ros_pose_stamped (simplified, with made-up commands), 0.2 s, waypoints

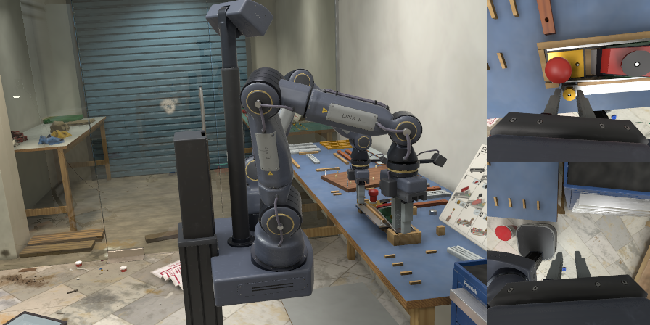R 302 -399 1089, 0 0 -100, 16 -99 0, 23. L 450 252 929, 0 0 -100, -19 -98 0, 31. Base. Camera -147 -1337 1499, 10 97 -24, 99 -12 -6
right_pose: {position: {x: 0.3016, y: -0.3994, z: 1.0892}, orientation: {x: -0.997, y: -0.078, z: 0.000, w: 0.001}}
right_gripper: {position: 0.0228}
left_pose: {position: {x: 0.4497, y: 0.2515, z: 0.9287}, orientation: {x: -0.995, y: 0.097, z: 0.000, w: 0.001}}
left_gripper: {position: 0.0306}
base: {forward: 0.0000, left: 0.0000, turn_left: 0.000}

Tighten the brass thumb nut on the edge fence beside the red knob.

right_pose: {position: {x: 0.3018, y: -0.3993, z: 1.0893}, orientation: {x: -0.997, y: -0.078, z: 0.000, w: 0.000}}
left_pose: {position: {x: 0.4498, y: 0.2507, z: 0.9281}, orientation: {x: -0.988, y: -0.155, z: -0.002, w: -0.002}}
base: {forward: 0.0002, left: 0.0000, turn_left: 0.000}
